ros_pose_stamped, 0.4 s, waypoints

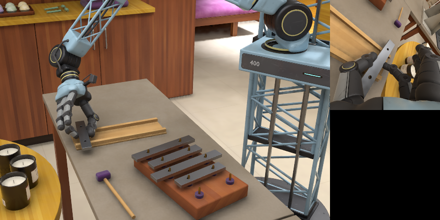R 705 -391 46, 44 68 -58, 85 -11 51, 101, tips 0 -34 176, 30 90 178, 0 90 178, -30 3 173. Camera 1542 512 682, -74 -52 -43, -57 82 0
pose: {position: {x: 0.7046, y: -0.3910, z: 0.0459}, orientation: {x: -0.594, y: -0.663, z: -0.451, w: 0.070}}
gripper: {position: 0.1007}
thumb: {thumb_x: 0.0000, thumb_y: -0.0338, thumb_z: 0.1760}
index: {index_x: 0.0303, index_y: 0.0903, index_z: 0.1782}
middle: {middle_x: 0.0000, middle_y: 0.0903, middle_z: 0.1782}
ring: {ring_x: -0.0303, ring_y: 0.0030, ring_z: 0.1734}

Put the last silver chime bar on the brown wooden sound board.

pose: {position: {x: 0.7079, y: -0.3504, z: 0.0899}, orientation: {x: -0.622, y: -0.636, z: -0.454, w: 0.050}}
gripper: {position: 0.0861}
thumb: {thumb_x: 0.0000, thumb_y: -0.0204, thumb_z: 0.1724}
index: {index_x: 0.0303, index_y: 0.0901, index_z: 0.1782}
middle: {middle_x: 0.0000, middle_y: 0.0901, middle_z: 0.1782}
ring: {ring_x: -0.0303, ring_y: -0.0114, ring_z: 0.1655}
